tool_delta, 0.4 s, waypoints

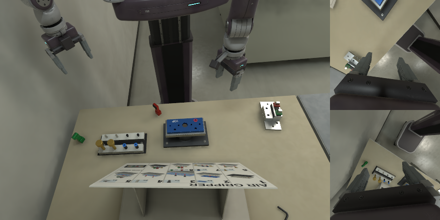R -361 428 541, 1 100 1, 73 -1 68, 94. L 176 553 516, -1 100 -1, -49 1 87, 72. Base. Camera 719, -8 81 58, 99 10 0

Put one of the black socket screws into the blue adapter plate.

R495502504501500448497 L424467477500499500500 B500500500
